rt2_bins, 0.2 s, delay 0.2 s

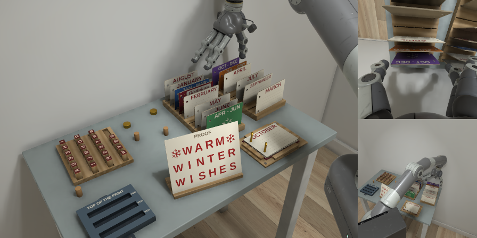R 336 -669 118, 7 6 -100, 76 64 9, 146, tips 0 -86 176, 30 121 160, 0 83 178, -30 125 157. Base. Camera 445 464 692, 5 -80 -60, -100 -4 -2

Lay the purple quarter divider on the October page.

0 127 129 126 128 128 128 12 128 128 128 128 128 128 128 128 128 128 128 128 128 128 128
